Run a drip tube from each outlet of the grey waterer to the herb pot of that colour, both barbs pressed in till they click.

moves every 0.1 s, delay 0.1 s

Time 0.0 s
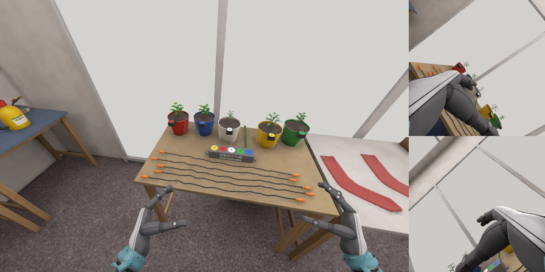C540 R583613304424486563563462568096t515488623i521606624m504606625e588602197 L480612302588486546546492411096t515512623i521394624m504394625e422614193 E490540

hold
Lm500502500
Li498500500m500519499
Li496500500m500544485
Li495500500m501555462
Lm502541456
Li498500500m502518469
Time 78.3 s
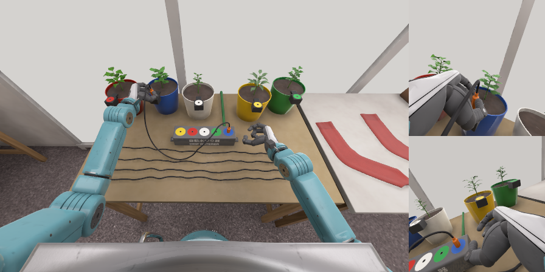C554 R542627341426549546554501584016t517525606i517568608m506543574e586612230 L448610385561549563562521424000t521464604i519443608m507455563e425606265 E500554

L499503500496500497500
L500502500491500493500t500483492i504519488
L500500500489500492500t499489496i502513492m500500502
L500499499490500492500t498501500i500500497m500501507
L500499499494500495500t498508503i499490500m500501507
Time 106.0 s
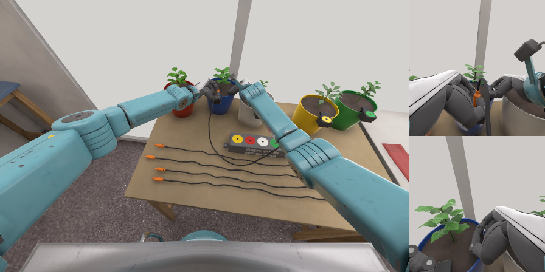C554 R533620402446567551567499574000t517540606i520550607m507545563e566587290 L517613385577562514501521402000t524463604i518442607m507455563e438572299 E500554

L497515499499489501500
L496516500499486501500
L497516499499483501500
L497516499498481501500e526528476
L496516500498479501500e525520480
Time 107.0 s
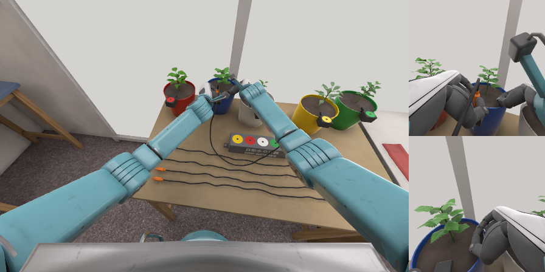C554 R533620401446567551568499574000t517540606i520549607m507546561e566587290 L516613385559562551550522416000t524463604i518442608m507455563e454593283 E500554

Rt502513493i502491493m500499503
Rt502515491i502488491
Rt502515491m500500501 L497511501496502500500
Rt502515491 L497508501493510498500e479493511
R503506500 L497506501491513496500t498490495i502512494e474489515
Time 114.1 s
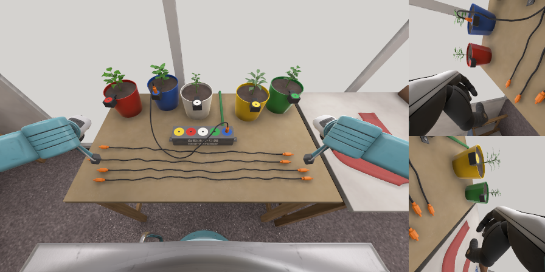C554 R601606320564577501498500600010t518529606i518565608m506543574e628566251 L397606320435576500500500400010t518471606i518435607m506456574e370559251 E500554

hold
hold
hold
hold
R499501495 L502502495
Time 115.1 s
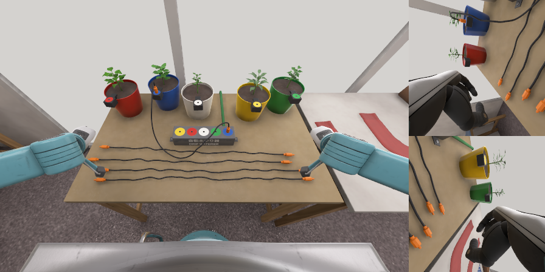C554 R600614313564577501499500600010t518529606i518565608m506543574e630568247 L400614313436576501499500400010t518471606i518435607m506456574e371561249 E500554

R504544481500501500500 L499545479
R505535487 L497535486500501500500
R505524493 L496524492
R504515496 L496515495
R502507498 L498507498
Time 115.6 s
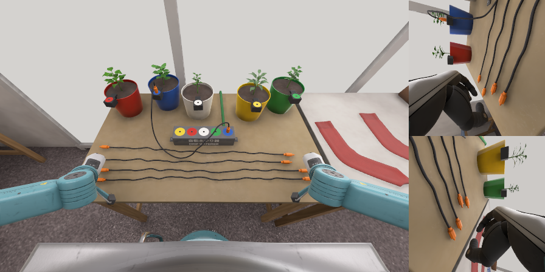C554 R602635304565576500500500600010t518529606i518565608m506543574e629572241 L400635303435576502497500400010t518471606i518435607m506456574e372567244 E500554

hold
hold
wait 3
R500499501 L499499500
hold
hold
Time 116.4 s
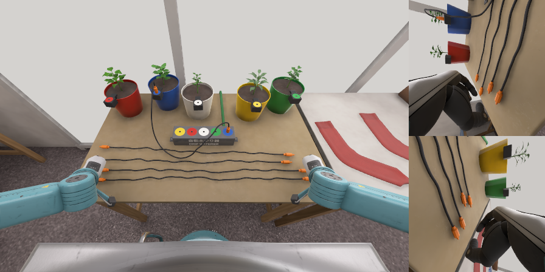C554 R602636303564577500500500600010t518529606i518565608m506543574e629573241 L399637302435576502497500400010t518471606i518435607m506456574e372568244 E500554

hold
R500507500 L500506501500498500500
R500515501 L500514501500496500500
R500525501 L501524501500496499500
R500529500 L501529501500496499500e509516507
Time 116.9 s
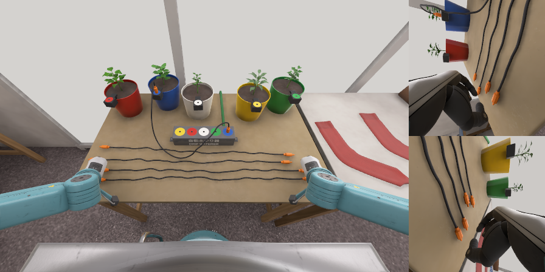C554 R603640304564576500500500600010t518529606i518565608m506543574e628574241 L399640303436576500501500400010t518471606i518435607m506456574e373570245 E500554

R499523499500501500500 L501522499500497500500
R500512498 L500512499
R500506496501502500500e499501502 L500507497500498500500
R500505494501504500500e498502501 L500505496500498500500
R500505493500505500500 L500505495500497500500
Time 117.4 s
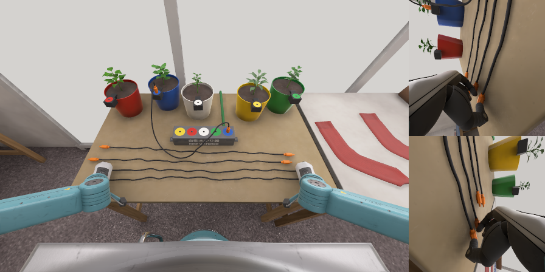C554 R602649303565576499502499600010t518529606i518565607m506543574e625579241 L399649302436577496506500400010t518471606i518435607m506456574e376575247 E500554

R501507491499505500500 L500505495500497500500
R502508491499505500500 L500505495499497500500
R502508492498504500500 L500504496499497500500
R501506495498503500500i500500501 L501503498i500500501
R500502498
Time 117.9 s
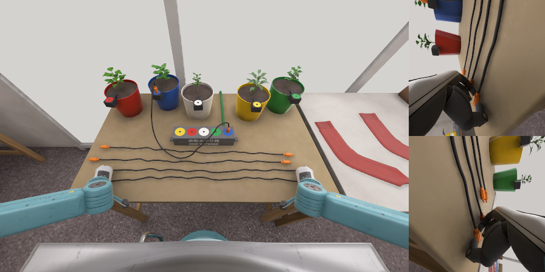C554 R603651299564577494510499600010t518529606i518565607m506543574e624582240 L399651299436577493511500401010t518471606i518435607m506456574e377577246 E500554

hold
hold
Rt500502500i500497500 Lt500497500i500503500
Rt500505500i500495500 Lt500495500i500505500
hold
Ri500495500 Li500505500
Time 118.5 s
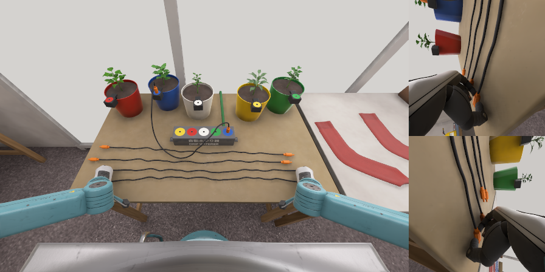C554 R603652298564576493512499599007t517531606i518563608m506543574e624582240 L399652299436577493511500401006t517468606i518437608m506456574e377578246 E500554

Ri500495500 Li501505500
Rt500499499i500498499 Lt501498498i501505498m500500499
Rt501505497i501493496m500500498 Lt501492495i502509494m500500497
Rt502511494i503488493m500500497 Lt502487492i503513491
Rt502513493i503487493m500500497 Lm500500497
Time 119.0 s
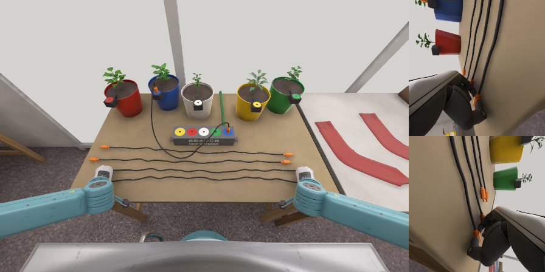C554 R603652298564576493512500599003t517534605i518560607m506543574e624582240 L399652299436577493511500401003t518466606i518440608m506456573e377578246 E500554

Rt502514493i503486493m500500497 Lt502486493i502515492m500500497
Ri501486493m500500497 L501503499t501487494m500500497
Rm500500497 Lm500500497
Ri494490495m500500497 Lm500500497
hold
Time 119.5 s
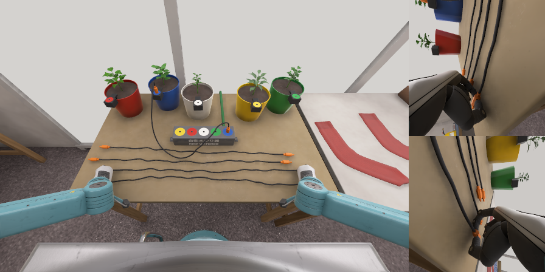C554 R603650299564577494512497599000t516536604i527556606m506543569e624581240 L399652299436577493511500401001t518465605i518441607m506456568e377578247 E500554

R500507497m500500497 Li503514492m500500497
Ri498487492m500500497
hold
Rt502509496i499489494 Lm500499498
Rt500503498i500496498m500500501
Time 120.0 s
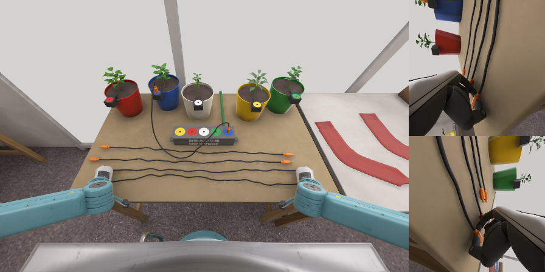C554 R602651298564577494511499599001t516535605i520559607m506543564e624582240 L399652299436577493511500401001t518465605i518441607m506456564e377578246 E500554

Rt499500500i502500500
Rt499499499i503501500
Rt500498500i502501500
Rt500497499i501502500
Rt500496500i501504501
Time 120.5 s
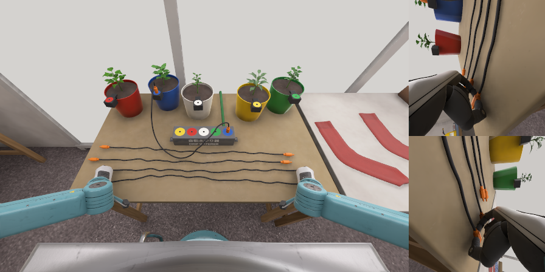C554 R603651298564576493512499599003t516533605i521560606m506543565e624582240 L399652299436577493511500401002t518465605i518441607m506455562e377578247 E500554

Ri501505502
Ri501506502
Ri502506503
R499501501t500501500
R499493504499498500500i502505503
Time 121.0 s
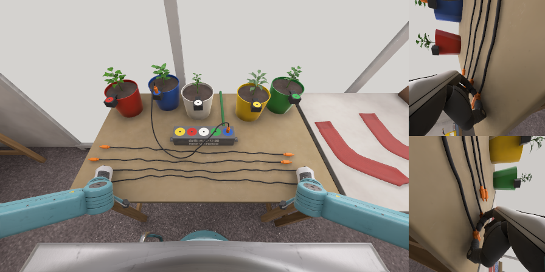C554 R603651298564576493512499599008t516529605i522562606m506543565e624582240 L399652299436577493511500401002t518465605i518441607m506455562e377578247 E500554

R499484507499496500500i502505503
R500477509500495500500i499501500m500500502
R500475509500494500500t501499501i497499500m500500505
R499475509500494500500i496498499m500500506
R499478508500495500500t502499501m500500506
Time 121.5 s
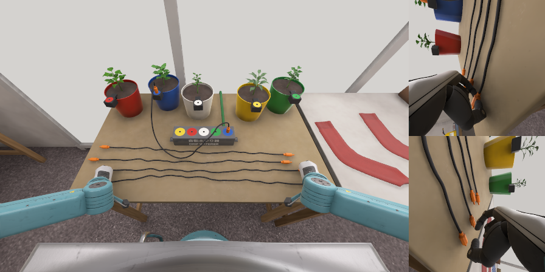C554 R602643301564577497505500600009t516530605i522566608m506543567e627577241 L399652299436577493511500401002t518465605i518441607m506455562e377578246 E500554

R500487505i498499500
R500495502i498500500
Rm500501501
hold
hold
